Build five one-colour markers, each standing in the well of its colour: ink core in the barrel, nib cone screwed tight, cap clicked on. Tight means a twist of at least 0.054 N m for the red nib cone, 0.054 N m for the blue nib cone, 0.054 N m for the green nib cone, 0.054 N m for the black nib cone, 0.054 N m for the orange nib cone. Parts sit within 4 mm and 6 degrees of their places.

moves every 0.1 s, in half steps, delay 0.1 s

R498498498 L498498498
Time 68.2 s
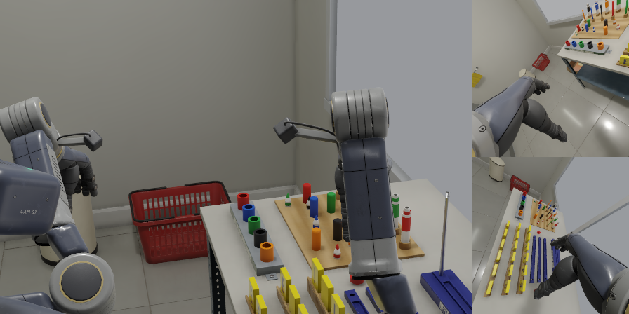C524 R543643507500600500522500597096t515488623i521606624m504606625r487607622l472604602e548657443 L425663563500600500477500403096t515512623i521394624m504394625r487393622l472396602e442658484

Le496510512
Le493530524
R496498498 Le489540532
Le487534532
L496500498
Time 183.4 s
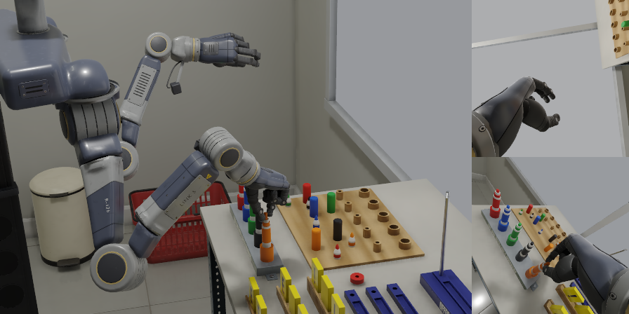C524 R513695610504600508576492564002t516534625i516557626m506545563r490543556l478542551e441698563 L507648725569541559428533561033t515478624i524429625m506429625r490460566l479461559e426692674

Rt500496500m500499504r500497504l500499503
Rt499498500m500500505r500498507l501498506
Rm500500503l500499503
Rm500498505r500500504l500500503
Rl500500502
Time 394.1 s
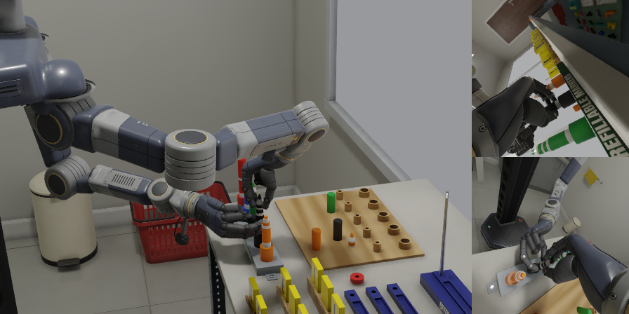C524 R510697625500600500422500562011t515534625i524559626m506560626r490540566l479539559e477642562 L508711625600506507493500600012t515468624i524441625m507440625r490457556l478459551e390708688

R496500498500568498500t500507497i499494499m499494498r500500499l500500499e458502445
R496500498498598498500t501515494i498490497m499490496r500500497l500500497
R496498498500610498500t502519492i498489496m499489495l501500497e428490424
R496498498502610498500t503518493r500500497
R494498500502598500500r500500497l501501498e443462454
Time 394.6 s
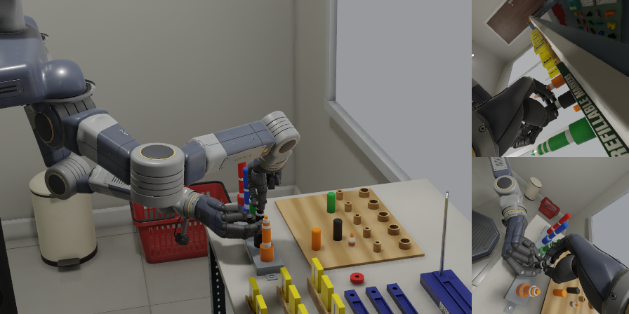C524 R510698624500600499491501600006t515537623i524557625m505558625r490540563l479539557e464641547 L508711625600506507493500600012t515467624i524441625m507440626r490457556l478459551e390708688

R496496502500582500500i497490496l500500498e463434473
R496498502500574498500r500500497l500500498e480412493
R496498502500568498500l500500498
R494498500500560500500r500501497l500501498e498438510
R496498502500556500500e506468512
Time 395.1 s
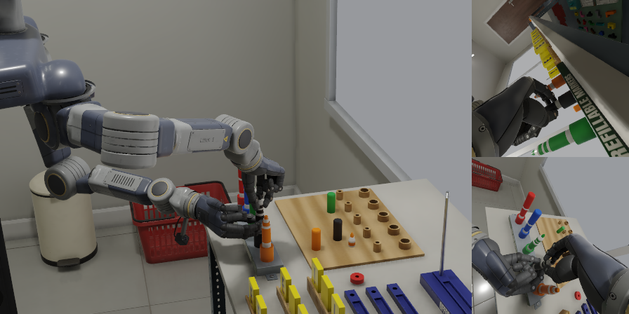C524 R509698625500600499560501580006t515537623i524557625m505558625r490540559l479540553e455622541 L508711625600506507493500600012t515467624i524441625m507440626r490457556l478459551e390708688

R496498502500556500500
R496498502500560500500t502517493i498489496r500501498l500501499
R496498502500566500500
R498498504500568498500
R498498504500580498500r499502499l500501499e557524542
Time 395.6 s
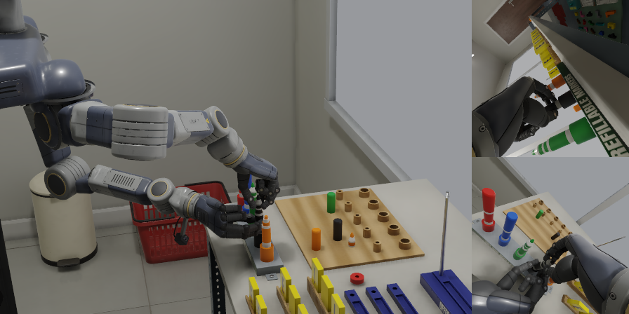C524 R509698625500600500594501534006t515537623i524557625m505558625r490541556l478541552e459620544 L508711625600506507493500600012t515467624i524441625m507440626r490457556l478459551e390708688

R498498504500600500500
R500498504500612500500e585524592
R502498502498612500500
R500498502498582500500e550520577
R498498500498538500500
